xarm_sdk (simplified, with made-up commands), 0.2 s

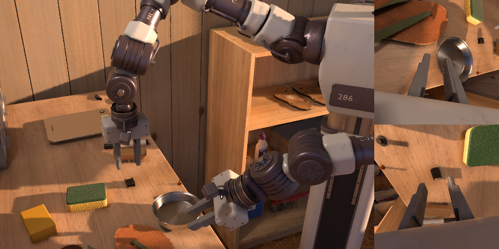R 389 -545 942, 0 0 -100, 70 -71 0, 38. L 511 -324 934, 9 -73 -68, -86 -40 32, 25. Camera 1135 -76 1543, -81 -33 -48, -38 92 0
right.set_servo_cartesian([389.4, -544.8, 942.0, 179.9, 0.0, 44.5])
right.set_gripper_position(313)
left.set_servo_cartesian([511.4, -323.9, 933.9, 154.9, -41.8, -47.9])
left.set_gripper_position(208)

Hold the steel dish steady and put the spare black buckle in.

right.set_servo_cartesian([388.7, -545.2, 921.2, 179.8, -0.5, 46.0])
left.set_servo_cartesian([510.6, -336.3, 921.9, 154.8, -42.0, -47.8])
